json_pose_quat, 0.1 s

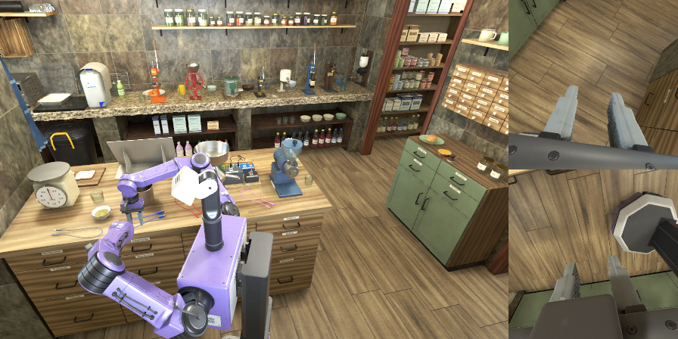R 510 -236 173, -5 13 -99, -93 -36 0, 38. L 518 66 169, 45 42 -78, 67 -74 -1, 38. Base. Camera -193 701 1128, 12 -84 -53, -99 -15 1
{"right": {"position": [0.510, -0.236, 0.173], "rotation": [0.040, -0.822, 0.565, 0.055], "gripper": 0.038}, "left": {"position": [0.518, 0.066, 0.169], "rotation": [0.123, -0.881, -0.339, -0.305], "gripper": 0.038}, "base": [0.000, 0.000, 0.000]}

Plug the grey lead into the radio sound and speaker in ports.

{"right": {"position": [0.511, -0.236, 0.172], "rotation": [0.039, -0.822, 0.565, 0.056]}, "left": {"position": [0.519, 0.065, 0.168], "rotation": [0.124, -0.882, -0.339, -0.304]}, "base": [0.046, -0.001, -0.038]}
